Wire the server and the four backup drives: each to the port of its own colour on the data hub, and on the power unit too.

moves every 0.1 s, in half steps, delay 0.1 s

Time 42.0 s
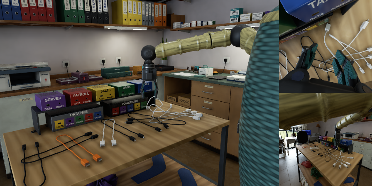C514 R513571541500600500600500493058e631494530

hold
hold
hold
hold
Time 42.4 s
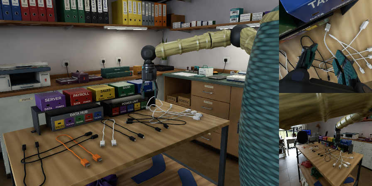C514 R513571541500600500600500493058e631494530

R498506476
R495514451500502500500
R493520439
R492520436500502500500
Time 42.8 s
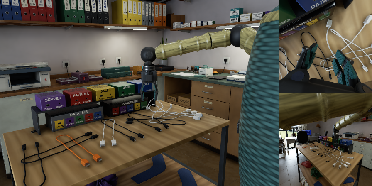C514 R512574534500600500600500492058e630494530

R492522436
R492522436498504499500
R494520437498506499500
R495518444500512500500
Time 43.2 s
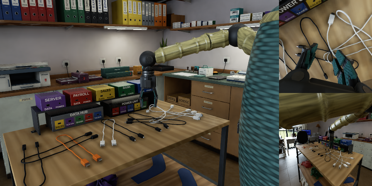C514 R510579520500600500599500489058e627494530

R500510468500536500500
R506500497500560500500e509502500
R509490512499568502500
R509480517499562502500
